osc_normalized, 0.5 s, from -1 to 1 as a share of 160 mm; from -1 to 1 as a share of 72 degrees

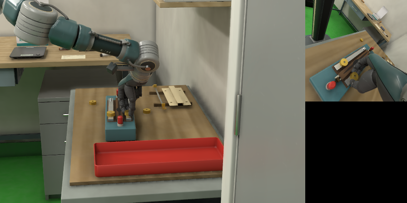R 503 -289 81, 1 0 -100, -35 94 0, 17, tips 15 29 124, 24 61 125, 6 63 125, -10 42 56, -22 42 51. Base. Camera 415 -1785 623, 10 94 -32, 99 -11 0

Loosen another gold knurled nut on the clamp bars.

[-0.006, 0.000, 0.008, 0.004, 0.003, 0.768, 0.65, -0.002, -0.111, 0.032, 0.009, 0.053, 0.014, 0.003, 0.049, 0.016, 0.001, -0.007, 0.002, 0.000, 0.000, 0.000, 0.000, 0.000, 0.000]
